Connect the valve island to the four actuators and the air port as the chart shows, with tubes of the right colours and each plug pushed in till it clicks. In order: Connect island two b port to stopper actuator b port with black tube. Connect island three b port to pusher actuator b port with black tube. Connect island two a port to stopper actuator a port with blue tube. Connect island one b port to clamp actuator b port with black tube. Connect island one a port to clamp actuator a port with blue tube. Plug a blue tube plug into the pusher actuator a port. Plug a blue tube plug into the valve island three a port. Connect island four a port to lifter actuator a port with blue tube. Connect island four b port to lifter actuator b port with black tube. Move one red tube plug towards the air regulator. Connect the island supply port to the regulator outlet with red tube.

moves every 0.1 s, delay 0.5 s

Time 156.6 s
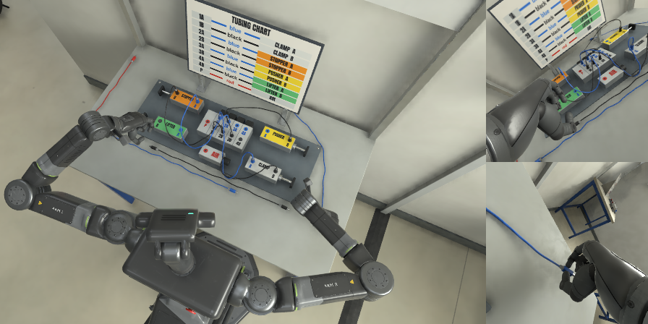C569 R579808296498597474600500491002t518534607i519557608m506545563r490543557l478542551e595746243 L416763370515598490443500418013t518473607i518434608m507457574r490460566l478460559e335742308

B485499500
hold
hold
hold
hold
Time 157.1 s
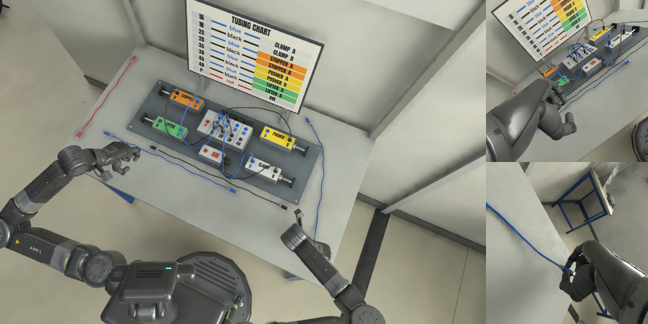C569 R570808271498597475600500491002t518534607i519557608m506545563r490543557l478542551e587746220 L407763344515598490443500418013t518473607i518434608m507457574r490460566l478460559e327742285

hold
hold
hold
hold
hold
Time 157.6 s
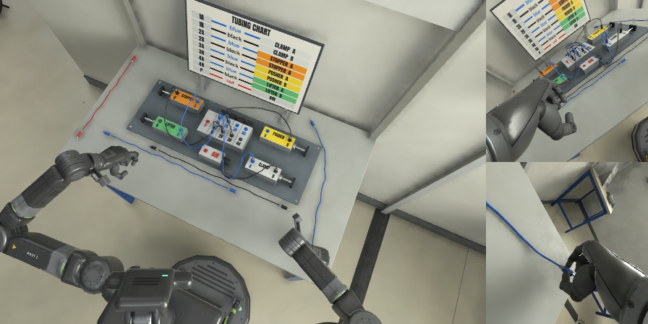C569 R570808270498597474600500491001t518534607i519557608m506545563r490543557l478542551e587746219 L407764344514598490443500418013t518473607i518434608m507457574r490460566l478460559e327742284

hold
hold
hold
hold
R500500501
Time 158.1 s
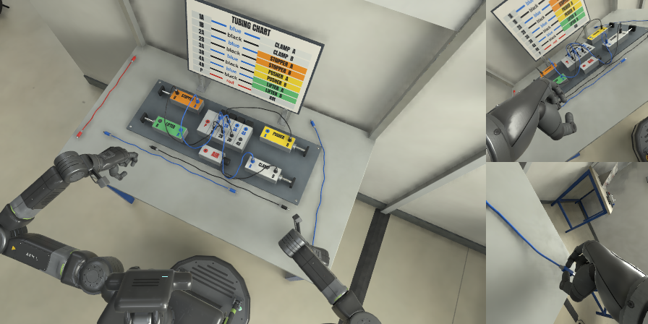C569 R570808270498597474600500491001t518534607i519557608m506545563r490543557l478542551e587746219 L407764343514598490443500418013t518473607i518434608m507457574r490460566l478460559e327742284

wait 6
R501502499
R501505499e500497501
R501508498e500497501
R501510498e500498501
R501512498e500501501
R501512498
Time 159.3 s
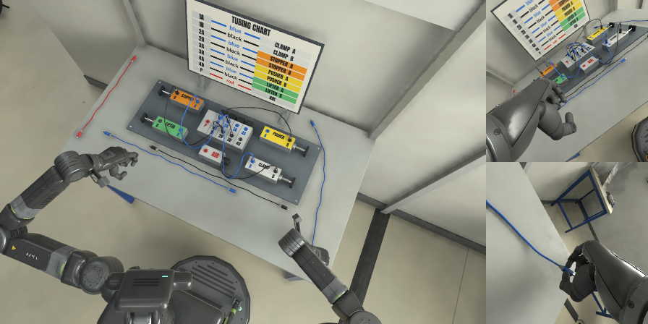C569 R570808270498597474600500491001t518534607i519557608m506545563r490543557l478542551e587747220 L407764343514598490443500418013t518473607i518434608m507457574r490460566l478460559e327742284

R500510498
R500506498
R500504499t502506498i501495497
Ri501494497r500500499
R501503500499500501500t501508497i501493496
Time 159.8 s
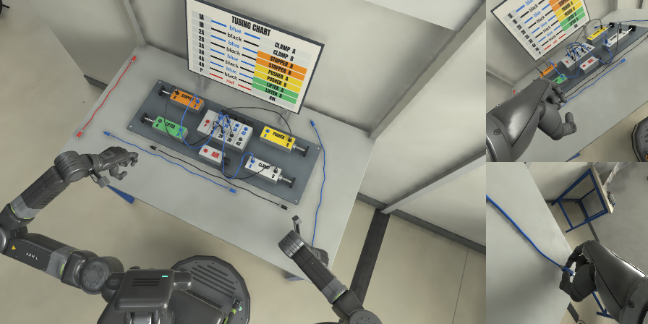C569 R570814269498597474600500491002t518534607i519557608m506545563r490543557l478542551e587746220 L407764343514598490443500418013t518473607i518434608m507457574r490460566l478460559e327743284

Ri501492496
Rt502509496i502491496m500500499
Rt502508497i502492496
R500504499t502507498i501493497
R500504500497500501500t501506498i500494497
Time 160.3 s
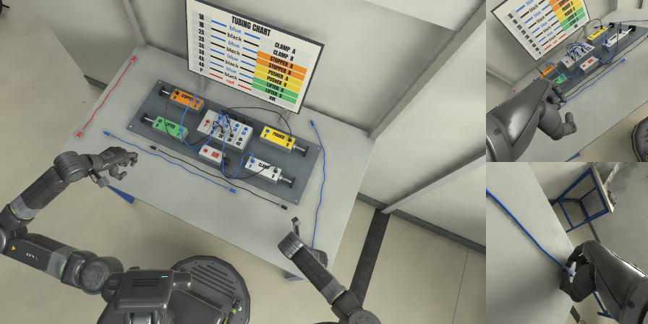C569 R570815269498597475600500491002t517534606i519557607m506545563r490543556l478542551e587747220 L407764343515598490443500418013t518473607i518434608m507457574r490460566l478460559e327743284

R500504500491500503500i500495498e498494514
R500503500486499505500t502505498e497489520
R501503500484499505500t502505499i501495498e496488523
R501502500485499505500e494490524
R501502500485499504500t501504499i501496499m500500501e494490523
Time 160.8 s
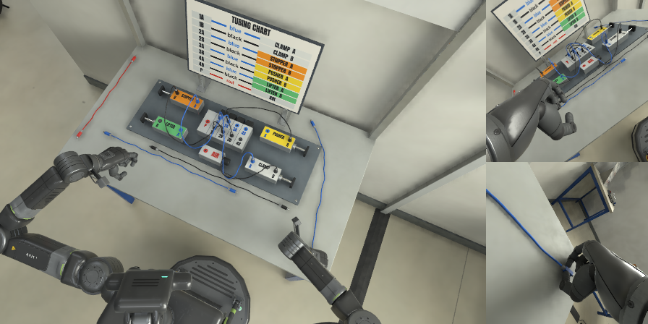C569 R570815269498596473600500490002t517534606i519557607m506545562r490543556l478542551e587747220 L407764343515598490443500418013t518473607i518434608m507457574r490460566l478460559e327743284

R500503500485499505500e493490524
R500503499484499505500e492491525
R500503499485499505500r500500501e491494524
R500503499485499505500l501499501
R500503498485499504500i500496499
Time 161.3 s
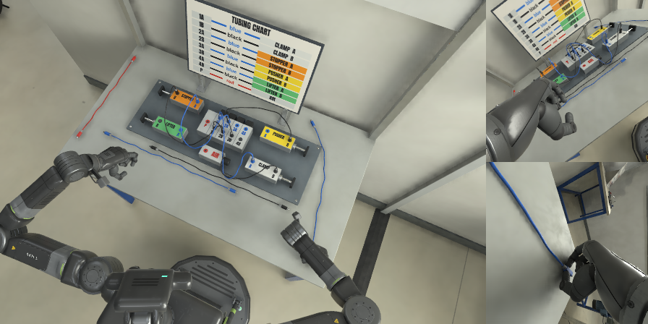C569 R570815268491587451599505491002t518534606i519557607m506545563r490543556l478542551e584741231 L407764343515598490443500418013t518473607i518434608m507457574r490460566l478460559e327742284

R500504498484498503500m500500501e491504521
R500503498487498502500e491501519
hold
hold
hold
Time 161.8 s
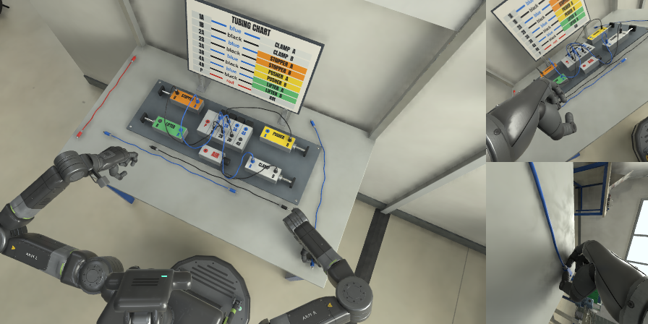C569 R570814268486570430599510491002t518534606i519557607m506545563r490543557l479541552e580738242 L407764343515598490443500418013t518473607i518434608m507457574r490460566l478460559e327742284

hold
Rt501507497i501495499m500500501r500499501l500500501
Rt502513493i502489495
Rt503520488i504484490
Rt503521487i504482489m500500499r499500499l500500499
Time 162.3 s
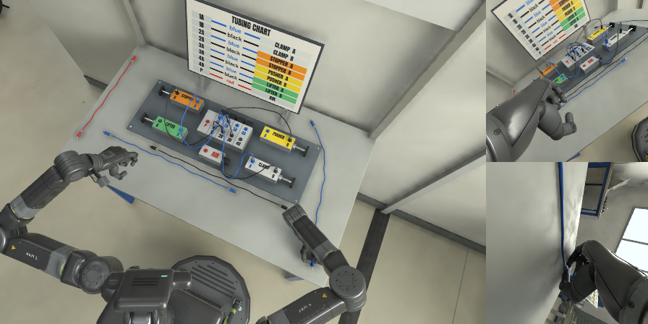C569 R570814268487562422599510491003t518533607i519557607m506545564r490543557l479541552e578738247 L407764343515598490443500418013t518473607i518434608m507457574r490460566l478460559e327742284

Rr499501498l500501499
Rt502520488m500500498
hold
hold
hold
R501498499502501500500t502519489i504484490l500500499
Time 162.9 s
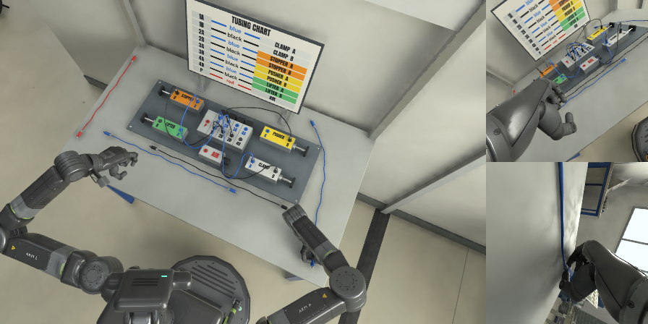C569 R570814268487562422599510491001t518535606i519557607m506545564r490542558l478541552e578738247 L407764343515598490443500418013t518473607i518434608m507457574r490460566l478460559e327742284

R501492498505501500500
R503482495509499499500t501516491i503486492r500500499
R506473491511498498500t500511494i502490495m500501499r500501499
R510465483513496497500t499507496i501493497
R513462475513494496500e513478447
R515460470513493495500e509479440
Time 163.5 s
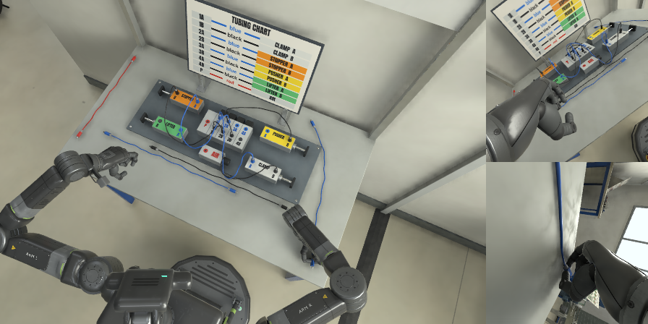C569 R570813268486564425599510491001t519535606i519557607m506545563r490543556l478542551e579737245 L407764344514598490443500418013t518473607i518434608m507457574r490460566l478460559e327742284

R516461469512493495500t501509495i502492496e505482438
R513468474510494496500t501511494i502491495m500499501e501488446
R510476481507495497500t501513493i502489494e499494458
R505488490t501514492i502488493e499498479
Rt501515491i502487492e499498493
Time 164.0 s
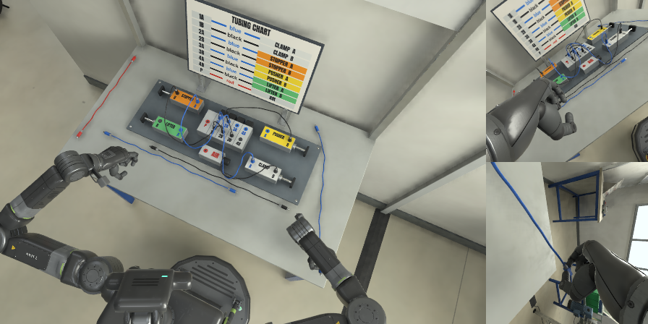C569 R576796259497580441600505501002t518534606i518557608m506546562r490544555l478542550e585727222 L407763343515598490443500418013t518473607i518434608m507457574r490460566l478460559e327742284

R501499501500500500500t501511494i502490495
Rt500507496i501494497m500501499
hold
hold
R500500500
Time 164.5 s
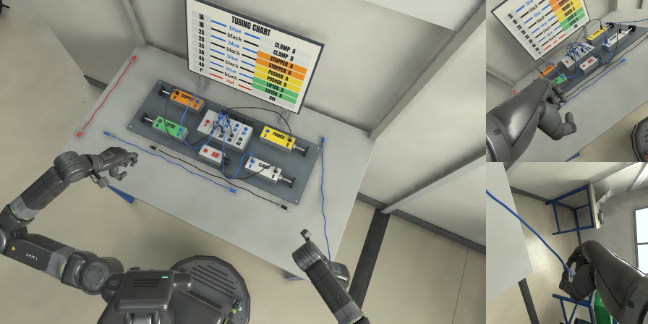C569 R580786251504586450600500508001t518535606i519557608m506545563r490544555l478542550e585724204 L407763343515598490443500418013t518473607i518434608m507457574r490460566l478460559e327742284

B497500500
B489501500
B477503500
B465504500
B454505500
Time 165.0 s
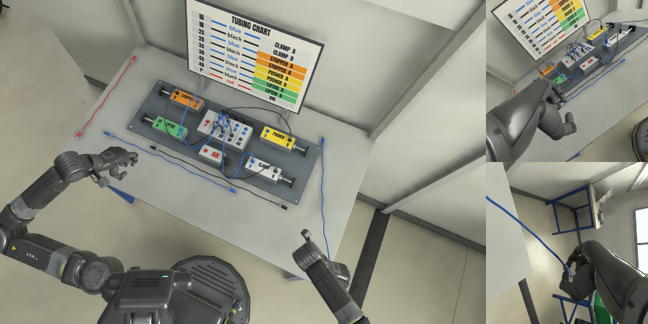C569 R580786251504587450600500508002t518535606i519557608m506546562r490544555l478542550e585724204 L407763343514598490443500418013t518473607i518434608m507457574r490460566l478460559e327742284

B448505500
B444506500
B443506501
B445506501
B448506500
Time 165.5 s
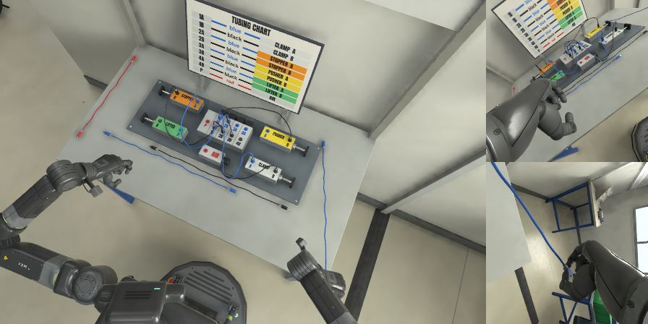C569 R573786239504587450600500508002t518535606i519557608m506546562r490544555l478542550e577724190 L399764331514598490443500418013t518473607i518434608m507457574r490460566l478460559e319743271

B455505500
B464504500
B476502500
B488501500
hold
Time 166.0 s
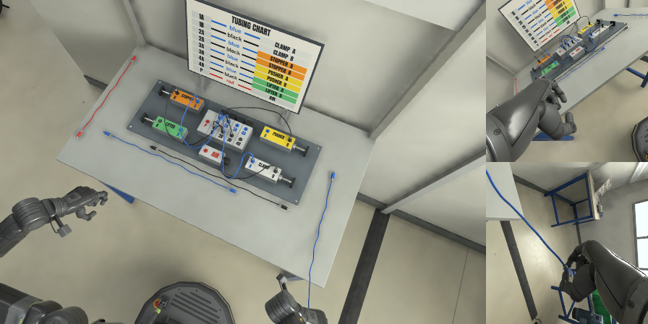C569 R556786212504587450600500509002t518535606i519557608m506546562r490544555l478542550e561724165 L383763304515598490443500418013t518473607i518434608m507457574r490460566l478460559e303742245

hold
hold
hold
hold
hold
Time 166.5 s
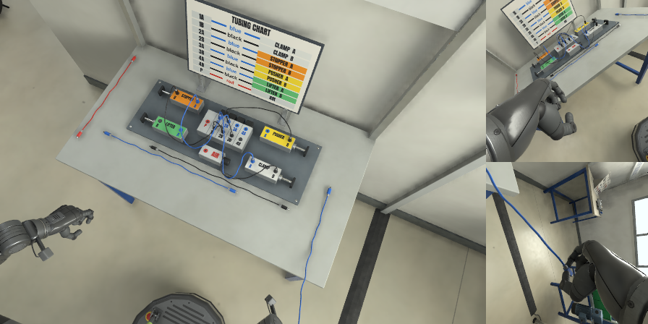C569 R551786202504587450600500509002t518535606i519557608m506546562r490544555l478542550e555724156 L377764294515598490443500418013t518473607i518434608m507457574r490460566l478460559e297742236

hold
hold
hold
hold
hold
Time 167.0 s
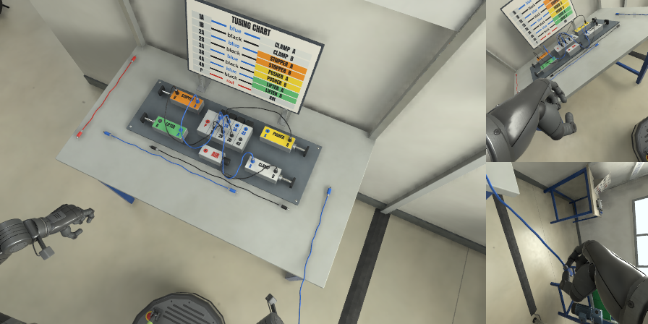C569 R551786202504587450600500509002t518535606i519557608m506546562r490544555l478542550e556724155 L377763294515598490443500418013t518473607i518434608m507457574r490460566l478460559e297742235

R497499507502499501500
R493498517505498502500
R489496529508497502500
R486495538510496503500
R483495545512495504500
R481495548513494505500t501508496i501493496m500499501e494487528
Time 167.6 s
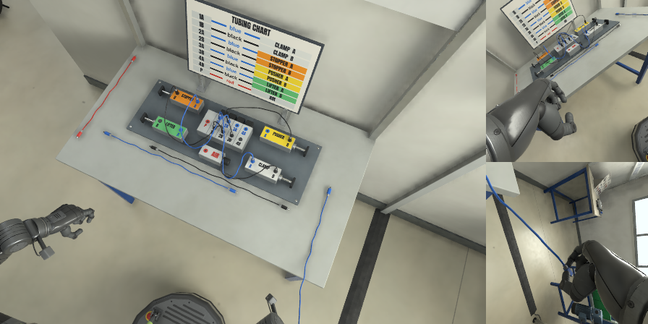C569 R550786203504587451600501509002t518535606i519557608m506546562r490544555l478542550e556724156 L377763294514598490443500418013t518473607i518434608m507457574r490460566l478460559e297742235

R480494550514494505500t501510495i501491495
R480494549514494504500t502511495i502490495
R480495549514494505500t502513494i502489494
R481495550514494505500t502514492i503487493
R481495550515494505500t502516491i503486492e492496524
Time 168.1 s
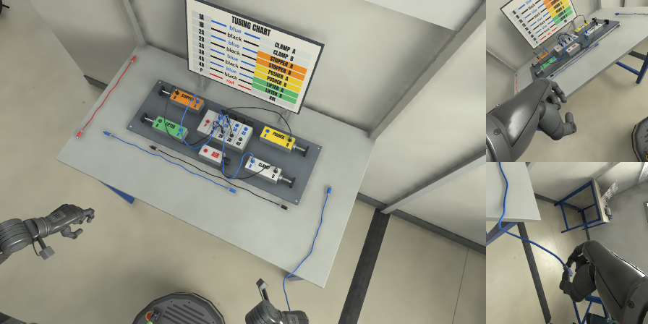C569 R542785224502595468598504517002t518535606i519557608m506545562r490544555l478542550e554718168 L377764294514598490443500418013t518473607i518434608m507457574r490460566l478460559e297742235

R481495550515494505500e491496524
R481494550515494504500
R481495549514494504500
R482495549514494505500
R482495549514494505500
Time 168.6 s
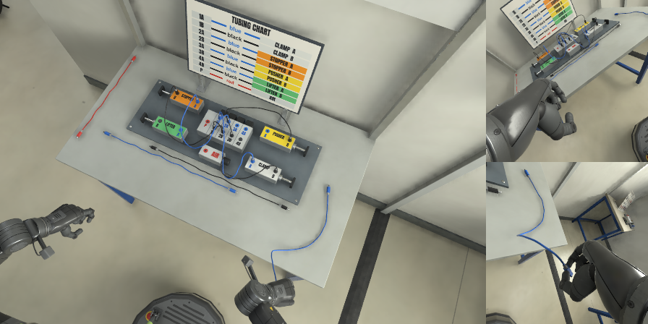C569 R531782251496600491595506529001t519535606i518557608m506545563r490544555l478542550e550715182 L377764295514598490443500418013t518473607i518434608m507457574r490460566l478460559e297742235

R482495548515494505500e491505522
R482496548515494504500e490505522
R483496549514494504500e489507523
R483496549514494504500
R482494550515495505500
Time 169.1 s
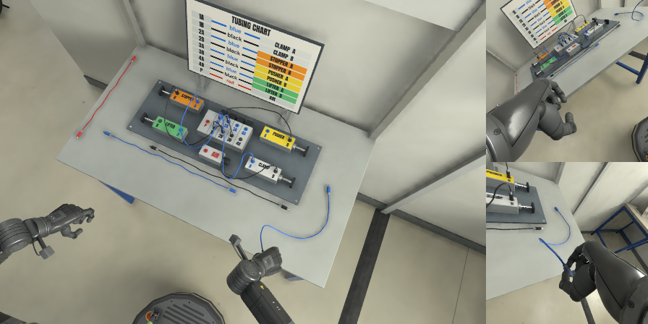C569 R520780279487598515591506541001t519535606i518557608m506545563r490544555l478542550e546717195 L377764295514598490443500418013t518473607i518434608m507457574r490460566l478460559e297743235

R482496549515495505500
R484496546514495504500e486514523
R486496542513495503500e485510521
R489496532510496503500e488509516
R493498521507497502500
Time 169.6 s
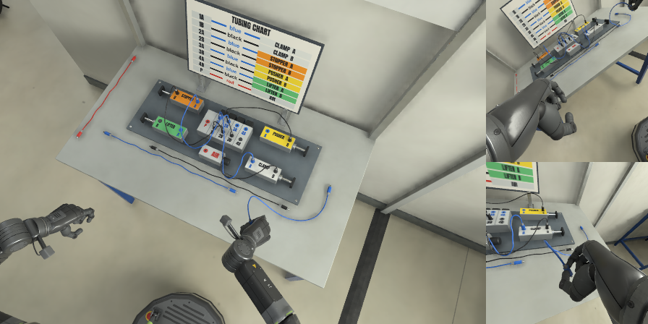C569 R510778305477590536586501551001t519535606i518557608m506545563r490544555l478542550e540721208 L377764295515598490443500418013t518473607i518434608m507457574r490460566l478460559e297743235

R498498510504499501500
Rt500513493i502488493
Rt500509495i502492495m500501499
Rt499506497i499494497
Rt501506497i496494497
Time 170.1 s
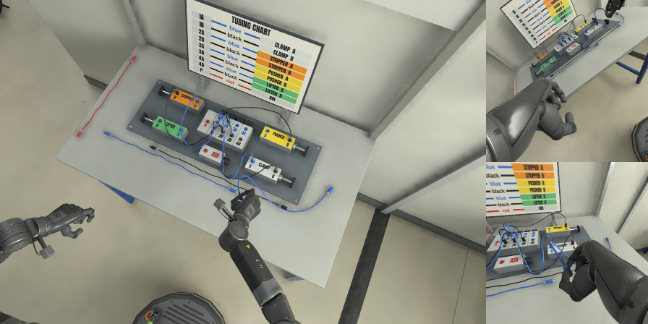C569 R502776326468581550582497558001t519535606i518557608m506545563r490544555l478542550e533727218 L377764295515598490443500418013t518473607i518434608m507457574r490460566l478460559e297742235

hold
Rm500500501
R501498498
hold
R501498498
